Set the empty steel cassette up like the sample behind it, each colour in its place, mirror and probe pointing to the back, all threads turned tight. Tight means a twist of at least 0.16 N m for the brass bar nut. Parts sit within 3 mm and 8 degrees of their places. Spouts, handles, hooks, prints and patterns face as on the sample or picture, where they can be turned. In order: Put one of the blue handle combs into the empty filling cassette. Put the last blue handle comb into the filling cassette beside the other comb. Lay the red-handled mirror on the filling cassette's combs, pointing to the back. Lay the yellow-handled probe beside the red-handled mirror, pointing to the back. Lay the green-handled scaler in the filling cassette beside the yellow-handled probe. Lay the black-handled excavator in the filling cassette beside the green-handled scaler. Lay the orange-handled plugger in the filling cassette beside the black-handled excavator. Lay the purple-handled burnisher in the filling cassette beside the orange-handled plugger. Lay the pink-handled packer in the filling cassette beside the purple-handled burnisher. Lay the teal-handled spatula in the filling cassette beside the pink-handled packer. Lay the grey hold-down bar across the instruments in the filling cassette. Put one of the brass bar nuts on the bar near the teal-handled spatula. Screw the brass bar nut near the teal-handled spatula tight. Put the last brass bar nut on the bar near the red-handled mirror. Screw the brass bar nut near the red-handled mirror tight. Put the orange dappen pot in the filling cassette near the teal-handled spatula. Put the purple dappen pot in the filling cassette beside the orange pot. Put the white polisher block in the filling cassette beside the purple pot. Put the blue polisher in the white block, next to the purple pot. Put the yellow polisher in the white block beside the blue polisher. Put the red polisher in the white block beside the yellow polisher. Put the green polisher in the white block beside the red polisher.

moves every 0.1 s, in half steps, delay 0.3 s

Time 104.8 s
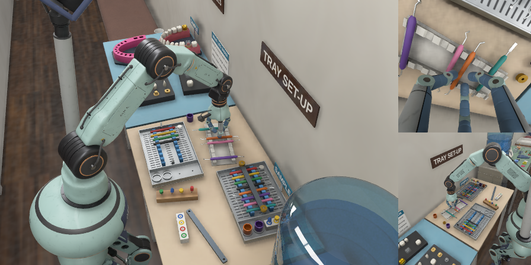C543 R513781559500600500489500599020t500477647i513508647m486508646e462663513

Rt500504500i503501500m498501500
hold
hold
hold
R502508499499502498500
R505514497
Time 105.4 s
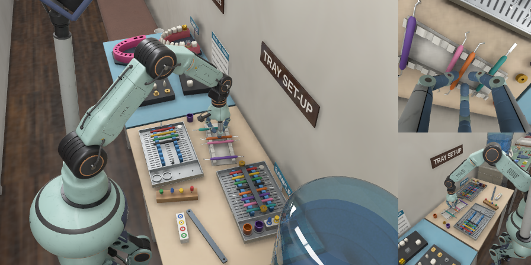C543 R512781559500600500489500599021t500480647i515509647m485509646e462663513

R503520497
R502522499
R501520498
R500514500
R500508500
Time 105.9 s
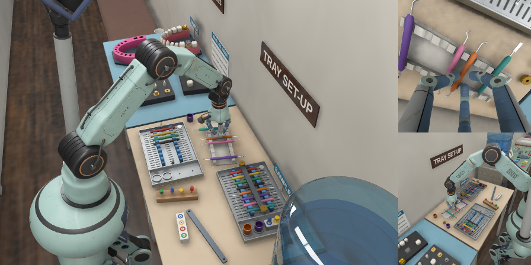C543 R513784558501600500490500599021t500481647i516509647m484509646e463665514

hold
hold
Rt500504500i496497500m504498500
hold
Rt500503500i496498500
Rt500503500i497498500m503498500
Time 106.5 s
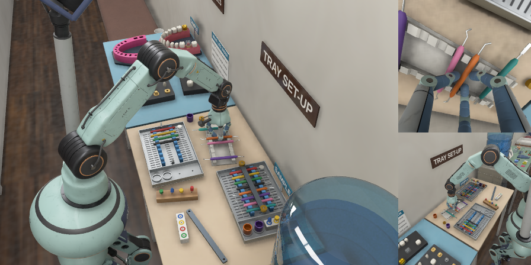C543 R513787558501600500490500599021t500481647i516509647m484509646e464666514

Rt500504499i495498498m504496499
Rt500505499i494497498m505495499
Rt500505498i494496497m505495498
Rt500506497i495495497m505494497
Rt500506496i497495497m505494496
hold
